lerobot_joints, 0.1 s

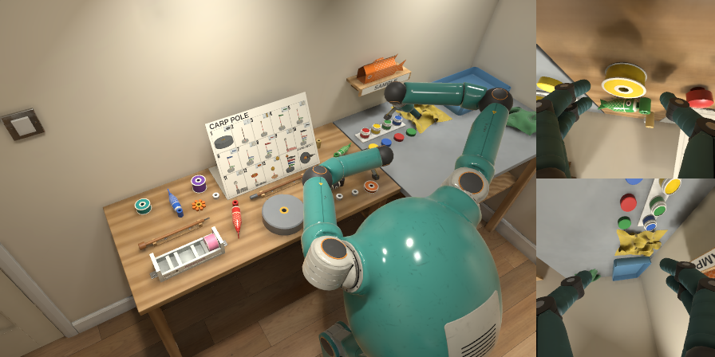R joints 132 91 -100 113 66 -104 37, 522 -465 234, 23 -69 -69, 97 18 14, 84, tips 0 -49 145, 12 47 147, -12 57 147. L joints 114 -2 -83 65 43 -76 7, 530 -261 37, 63 -15 -76, 10 99 -11, 81, tips 0 50 146, 12 -48 147, -12 -48 147. Torso joints 377. Base. Camera -272 611 1151, 59 -34 -73, -50 -87 0
{"right_j1.pos": 132.4, "right_j2.pos": 90.7, "right_j3.pos": -100.1, "right_j4.pos": 112.5, "right_j5.pos": 65.7, "right_j6.pos": -104.1, "right_j7.pos": 36.6, "right_grip.pos": 67, "right_thumb_x.pos": 0.0, "right_thumb_y.pos": -49.0, "right_thumb_z.pos": 145.5, "right_index_x.pos": 11.5, "right_index_y.pos": 47.4, "right_index_z.pos": 146.8, "right_middle_x.pos": -11.5, "right_middle_y.pos": 57.1, "right_middle_z.pos": 146.8, "left_j1.pos": 113.8, "left_j2.pos": -2.3, "left_j3.pos": -82.6, "left_j4.pos": 65.0, "left_j5.pos": 43.1, "left_j6.pos": -75.6, "left_j7.pos": 6.8, "left_grip.pos": 64, "left_thumb_x.pos": 0.0, "left_thumb_y.pos": 49.9, "left_thumb_z.pos": 145.8, "left_index_x.pos": 11.5, "left_index_y.pos": -48.4, "left_index_z.pos": 146.8, "left_middle_x.pos": -11.5, "left_middle_y.pos": -48.4, "left_middle_z.pos": 146.8, "t1.pos": 376.8, "forward.pos": 0.0, "left.pos": 0.0, "turn_left.pos": 0.0}

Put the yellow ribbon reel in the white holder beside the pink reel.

{"right_j1.pos": 132.4, "right_j2.pos": 90.7, "right_j3.pos": -100.1, "right_j4.pos": 112.5, "right_j5.pos": 65.8, "right_j6.pos": -104.1, "right_j7.pos": 36.6, "right_grip.pos": 67, "right_thumb_x.pos": 0.0, "right_thumb_y.pos": -49.0, "right_thumb_z.pos": 145.5, "right_index_x.pos": 11.5, "right_index_y.pos": 48.3, "right_index_z.pos": 147.6, "right_middle_x.pos": -11.5, "right_middle_y.pos": 57.0, "right_middle_z.pos": 146.7, "left_j1.pos": 112.7, "left_j2.pos": -3.1, "left_j3.pos": -83.3, "left_j4.pos": 63.5, "left_j5.pos": 42.2, "left_j6.pos": -74.3, "left_j7.pos": 6.7, "left_grip.pos": 65, "left_thumb_x.pos": 0.0, "left_thumb_y.pos": 50.2, "left_thumb_z.pos": 145.7, "left_index_x.pos": 11.5, "left_index_y.pos": -48.8, "left_index_z.pos": 146.8, "left_middle_x.pos": -11.5, "left_middle_y.pos": -48.8, "left_middle_z.pos": 146.8, "t1.pos": 376.8, "forward.pos": 0.0, "left.pos": 0.0, "turn_left.pos": 0.0}
